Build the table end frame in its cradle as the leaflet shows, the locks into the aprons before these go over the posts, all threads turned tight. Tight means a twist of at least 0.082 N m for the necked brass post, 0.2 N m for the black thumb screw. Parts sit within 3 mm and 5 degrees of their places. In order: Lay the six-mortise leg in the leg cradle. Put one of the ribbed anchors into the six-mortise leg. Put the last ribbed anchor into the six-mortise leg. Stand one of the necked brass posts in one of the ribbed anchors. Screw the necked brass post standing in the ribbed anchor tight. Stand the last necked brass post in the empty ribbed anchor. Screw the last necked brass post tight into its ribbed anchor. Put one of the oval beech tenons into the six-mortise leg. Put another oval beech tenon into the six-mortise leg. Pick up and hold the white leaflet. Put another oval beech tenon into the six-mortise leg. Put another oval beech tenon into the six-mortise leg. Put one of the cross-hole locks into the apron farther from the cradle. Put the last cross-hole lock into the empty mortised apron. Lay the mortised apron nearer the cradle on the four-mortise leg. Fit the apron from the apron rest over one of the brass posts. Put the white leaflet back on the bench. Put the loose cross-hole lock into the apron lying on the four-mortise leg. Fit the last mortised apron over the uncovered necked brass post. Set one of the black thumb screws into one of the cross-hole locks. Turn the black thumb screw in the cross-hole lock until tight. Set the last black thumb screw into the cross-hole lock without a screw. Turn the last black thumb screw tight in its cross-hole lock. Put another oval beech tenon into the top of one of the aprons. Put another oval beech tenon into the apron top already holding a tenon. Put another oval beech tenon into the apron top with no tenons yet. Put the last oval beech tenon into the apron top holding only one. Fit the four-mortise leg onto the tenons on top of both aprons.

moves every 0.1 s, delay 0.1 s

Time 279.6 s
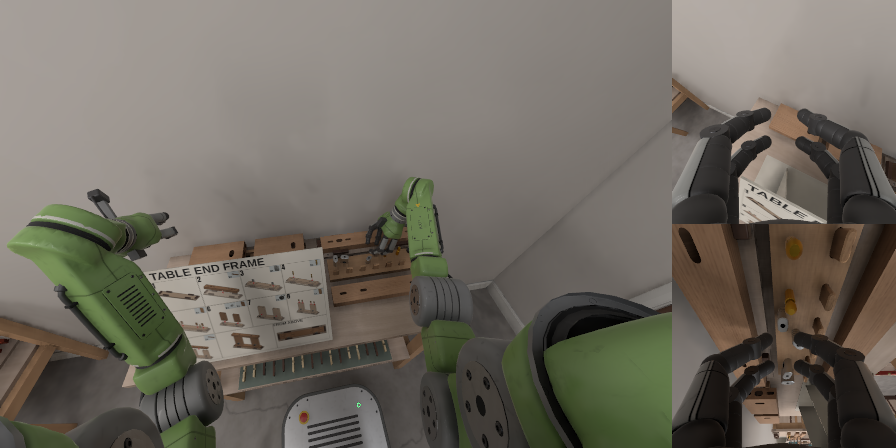C548 R535659368463593492520500402023t518480646i518519646m482519646r482480647e552606296 L393600333464571561583494556029t518522647i518478647m482478647r482522647e439618256

R500508499500500499500
R500512500
R500513500
R500511499501501500500
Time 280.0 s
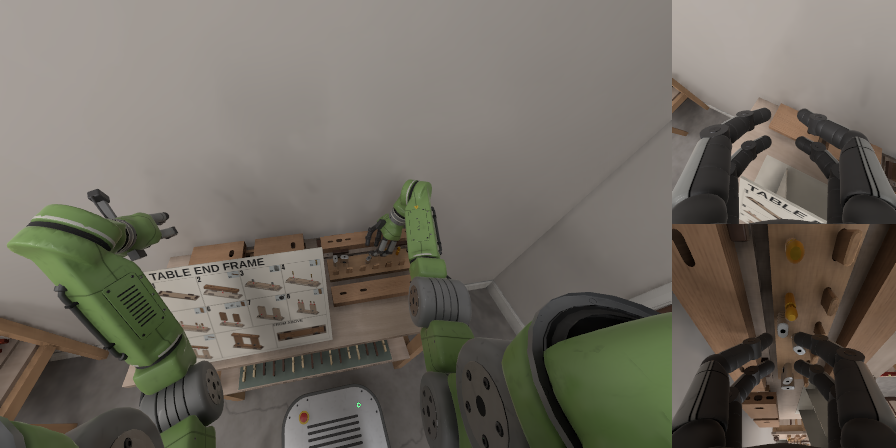C548 R535662368464593492520499402023t518480646i518519646m482519646r482480647e552607296 L393600333464571561583494556029t518522647i518478647m482478647r482522647e439618256

R501507499
R501504499
hold
hold
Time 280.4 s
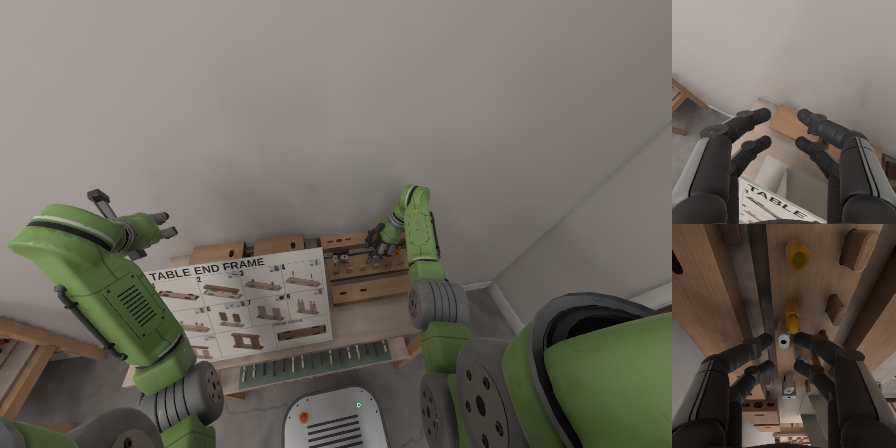C548 R535666368464593493520500402023t518480646i518519646m482519646r482480647e552609295 L393600333464571561583494556029t518522647i518478647m482478647r482522647e439618256

hold
hold
Rt500504500i500495500m500496500r500505500
hold
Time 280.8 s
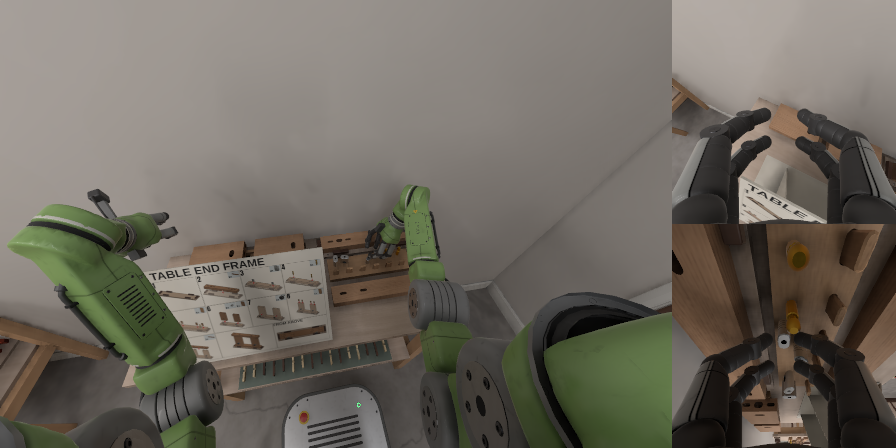C548 R535666368464593493519500402023t518480646i518519646m482519646r482480647e552609296 L393600333464571561583494556029t518522647i518478647m482478647r482522647e439618256

Rt500504500r500505500
Rt500504500i500495500m500497501r500505500
Rt500504500i500495500m500497501r500505500
Rt500504500i500495500m500497501r500505500
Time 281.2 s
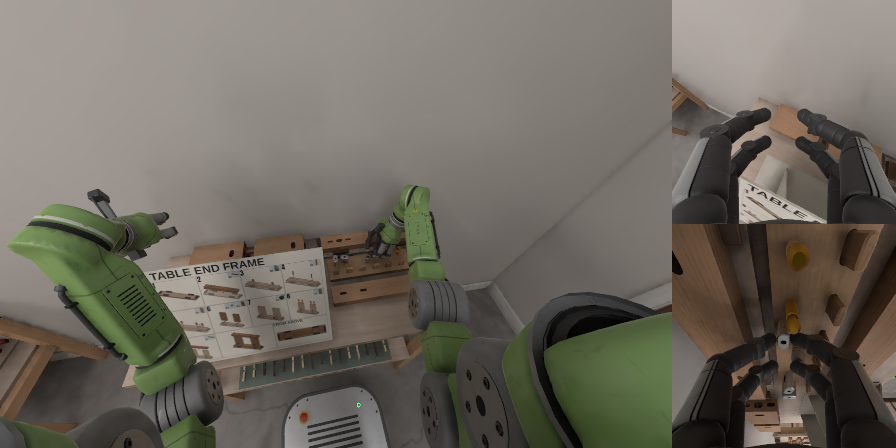C548 R535666368464593493519500402013t518485646i518514647m482514646r482486647e552609295 L393600333464571561583494556029t518522647i518478647m482478647r482522647e439618256

Rt500499500i500500499m500496501r500506500
Rm500496500r500506500
Rm500495500r500506500
Rm500495500
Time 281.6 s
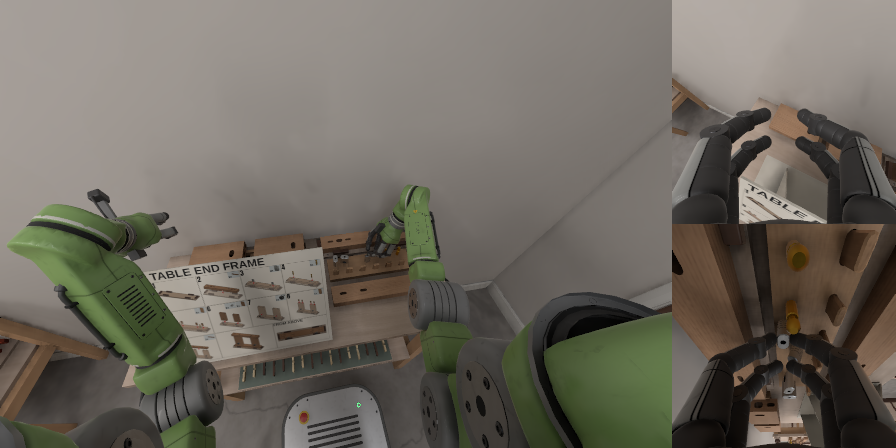C548 R535666368464593493519500402013t518485647i518514647m482509647r482492647e552609295 L393600333464571561583494556029t518522647i518478647m482478647r482522647e439618256

Rt500512496i500484494m500485493r500515492
Rt500523489i500469484m500471482r500529480
Rt500530483i500460474m500462471r500539469
Rm500463472r500537471
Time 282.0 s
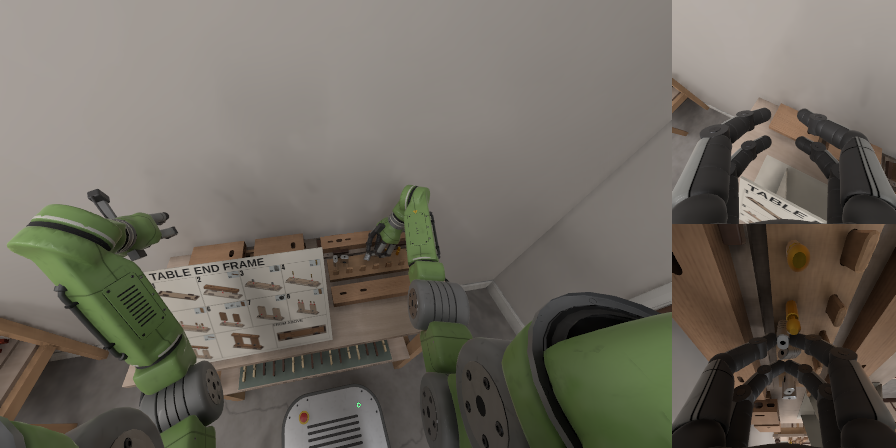C548 R535666368464593493519500402008t518487646i518512646m482506646r482495646e552609295 L393600333464571561583494556029t518522647i518478647m482478647r482522647e439618256

R500498499r500537471
R500496499
R500493499
R500490498
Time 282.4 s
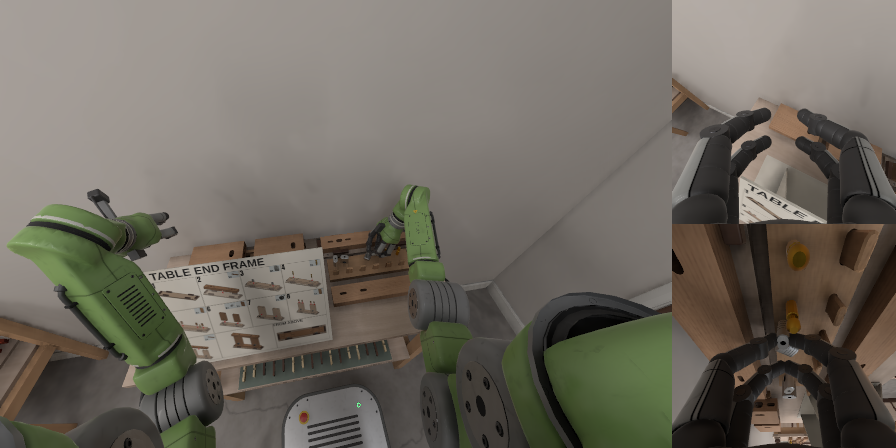C548 R535666368464593493519500402007t518488646i518511645m482505645r482496646e552609295 L393600333464571561583494556029t518522647i518478647m482478647r482522647e439618256

R492484500499500497500
R477474504499500493500
R461472512500499493500
R449478518503496498500
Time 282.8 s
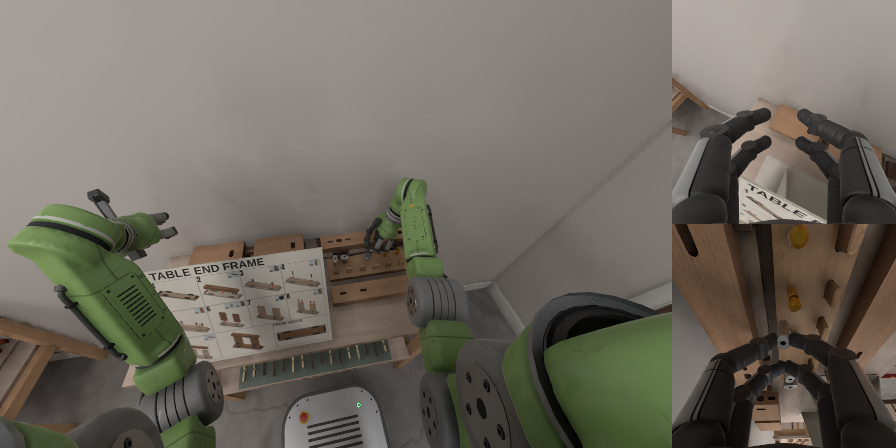C548 R531659369468594492519498402007t518488646i518511645m482505645r482496646e549606296 L393600333464571561583494556029t518522647i518478647m482478647r482522647e439618256

R442488521503495501500
R440495518502498500500
R450502514500501501500
R470510511499502506500
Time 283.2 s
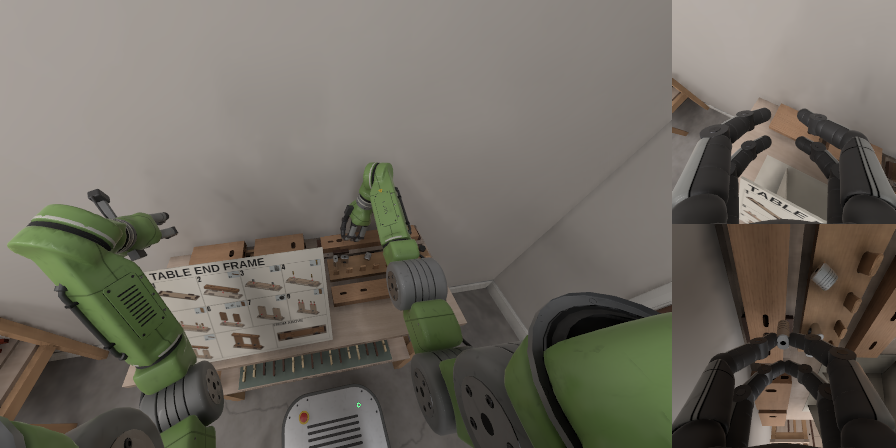C548 R509654376471595493524500403007t518488646i518511645m482505645r482496646e540602305 L393600333464571561583494556029t518522647i518478647m482478647r482522647e439618256

R488512508499502508500
hold
hold
hold
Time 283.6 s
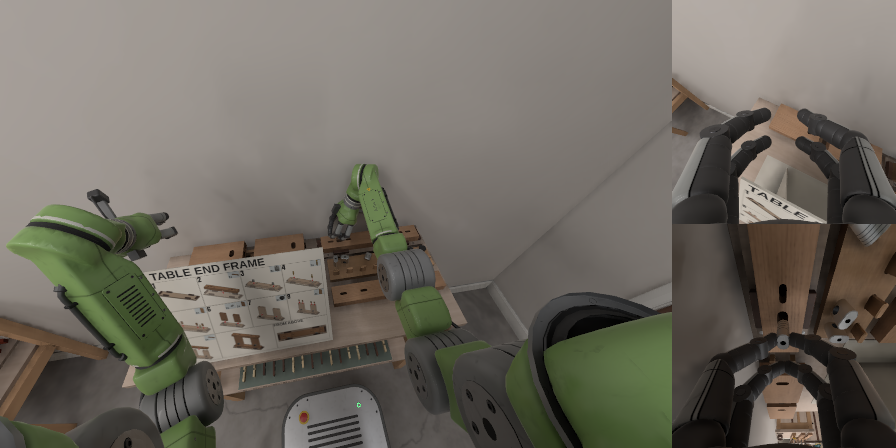C549 R500657380465593492522499402007t518488646i518511645m482505645r482496646e538603309 L394600333464571561583494556029t518522647i518478647m482478647r482522647e439618256

hold
R501502500501501501500
R502505500501502501500
R502506500501502501500
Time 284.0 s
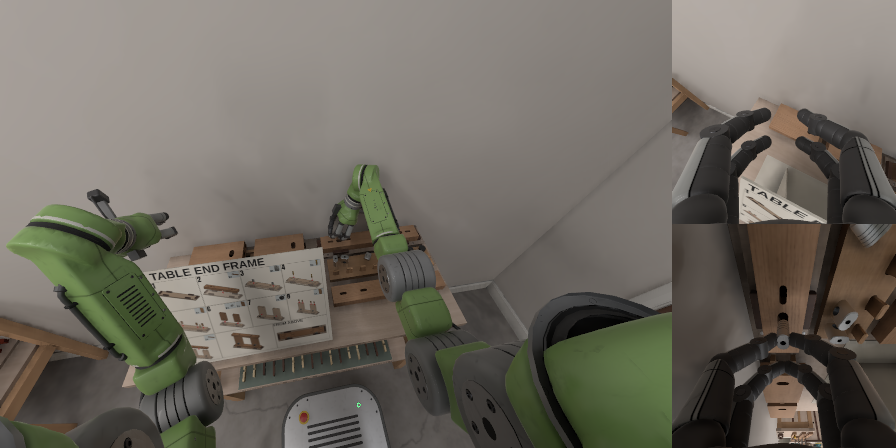C548 R501657380464593493521501402007t518488646i518511645m482505645r482496646e538604309 L394600333464571561583494556029t518522647i518478647m482478647r482522647e439618256

R501506499
R500505499
R500505499
R500505499
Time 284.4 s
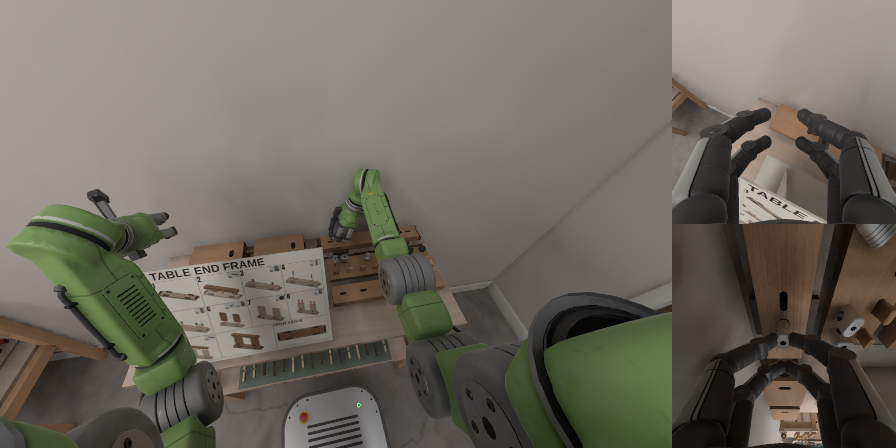C548 R501660380463593494519502402007t518488646i518511645m482505645r482496646e538606308 L393600333464571561583494556029t518522647i518478647m482478647r482522647e439618256

R501506499
hold
hold
hold
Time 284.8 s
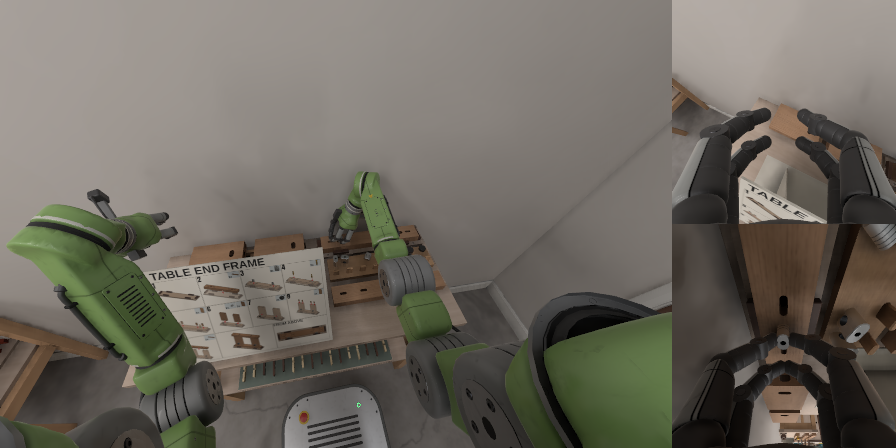C548 R501663380463593494519502402007t518488646i518511645m482505645r482496646e539607308 L394600333464571561583494556029t518522647i518478647m482478647r482522647e439618256

R500501499t500522489i500469483m500471481r500530481
R500504499t500508497i500489496m500489495r500511495
R500504499t500499500i500501500m500501500r500499500
R501503499t500499500
